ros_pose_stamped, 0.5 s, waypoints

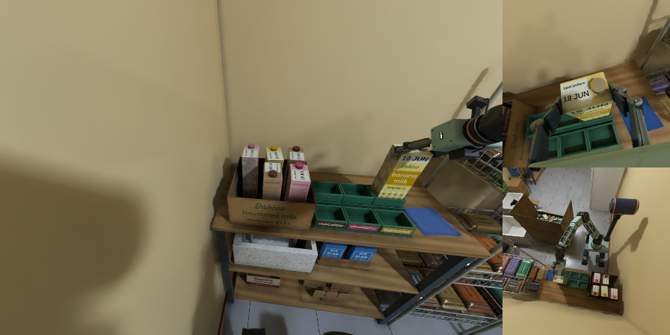R 523 -335 260, 69 -5 -72, -7 -100 0, 88. Base. Head 4 35. Camera 9 140 553, 81 5 -58, 6 -100 0
pose: {position: {x: 0.5235, y: -0.3350, z: 0.2597}, orientation: {x: 0.926, y: -0.034, z: 0.375, w: 0.013}}
gripper: {position: 0.0885}
base: {forward: 0.0000, left: 0.0000, turn_left: 0.000}
head: {pan: 0.063, tilt: 0.619}

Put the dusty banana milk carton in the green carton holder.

pose: {position: {x: 0.5217, y: -0.3351, z: 0.2500}, orientation: {x: 0.925, y: -0.034, z: 0.377, w: 0.013}}
gripper: {position: 0.0792}
